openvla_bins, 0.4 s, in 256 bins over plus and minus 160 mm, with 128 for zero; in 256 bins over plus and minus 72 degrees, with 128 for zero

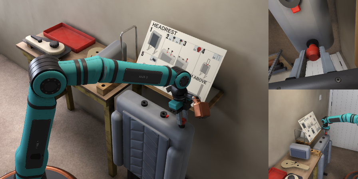R 223 142 1419, 16 86 49, 73 -43 53, 29. Camera 1864, 1 -76 -65

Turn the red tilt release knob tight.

128 128 128 127 177 168 53
